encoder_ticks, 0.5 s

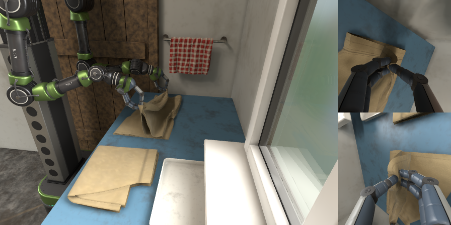R joints -16 -19 128 -18 -36 -167, 510 -143 160, 58 0 -82, -81 -12 -57, 0, tips 0 0 143, 12 17 145, -12 15 146. L joints -7 -10 111 -42 -35 -140, 571 242 99, 53 20 -82, 80 19 57, 0, tips 0 -3 141, 12 -16 144, -12 -14 146. Torso joints 608. Base. Camera 767 -986 597, -12 87 -48, 99 15 2
1870,1837,3508,1847,1636,149,0,0,0,143,12,17,145,-12,15,146,1970,1935,3311,1569,1648,450,0,0,-3,141,12,-16,144,-12,-14,146,608,0,0,2048

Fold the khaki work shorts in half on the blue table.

1890,1996,3483,1893,1488,112,0,0,24,125,12,-4,136,-12,-11,134,1972,2007,3294,1625,1583,382,0,0,-24,126,12,2,137,-12,11,134,608,0,0,2048
